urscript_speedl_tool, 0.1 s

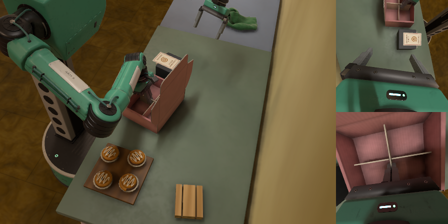R -34 1071 890, 29 94 -17, -52 1 -85, 2. L 210 860 1123, -33 86 -39, -77 0 64, 110. Base. Camera 1113, 4 79 61, 100 -4 0

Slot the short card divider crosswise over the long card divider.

speedl(in_tool([-0.007, 0.006, -0.001, 0.00, 0.04, 0.00]), a=5) # right
rq_move(219) # right
speedl(in_tool([0.000, 0.000, 0.000, 0.00, 0.00, 0.00]), a=5) # left
rq_move(0) # left
set_base([0.000, 0.000, 0.00])
